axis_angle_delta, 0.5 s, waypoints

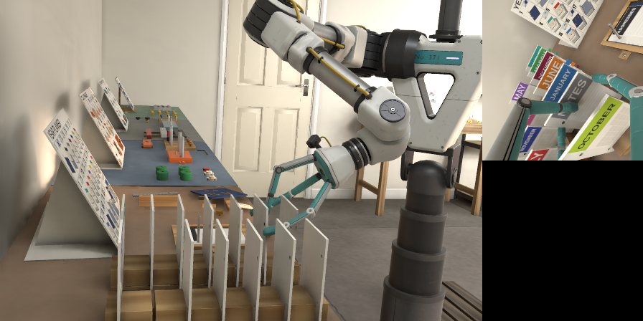R 594 -169 946, 62 -62 -49, -35 34 -87, 88, tips 0 23 184, 57 31 201, -56 30 202. Base. Camera 1400 330 1222, -82 -54 -19, -56 82 6

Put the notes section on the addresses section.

position: 0.0 0.0 9.1; rotation: -0.20 -0.01 0.98 0.6; gripper: 7.4; thumb: 0.0 0.0 0.0; index: -1.1 -0.4 0.1; middle: 1.1 -0.2 0.0
base: 0.0 0.0 0.0
